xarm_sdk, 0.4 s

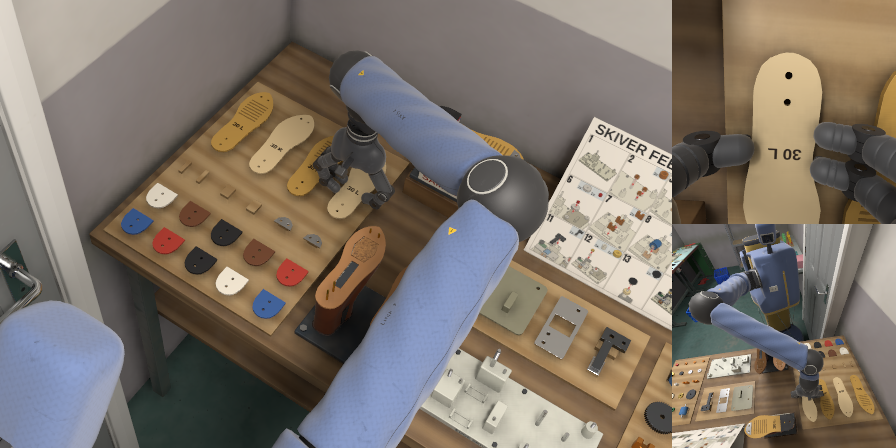R 905 -162 21, -1 1 -100, 28 96 0, 44, tips 0 -35 160, 15 32 160, -15 32 161. Base. Camera -167 -329 1384, 58 10 -81, 28 -96 8
arm.set_servo_cartesian([904.8, -162.2, 20.5, 179.8, -0.4, 163.7])
arm.set_gripper_position(247)
arm.move_thumb(0.0, -34.6, 159.7)
arm.move_index(15.2, 31.9, 160.4)
arm.move_middle(-15.2, 32.2, 160.6)
base.move(0.0, 0.0, 0.0)

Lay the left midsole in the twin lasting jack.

arm.set_servo_cartesian([903.5, -162.7, 29.3, 179.8, -0.4, 163.7])
arm.set_gripper_position(162)
arm.move_thumb(0.0, -26.6, 156.1)
arm.move_index(15.2, 24.9, 157.5)
arm.move_middle(-15.2, 24.7, 157.6)
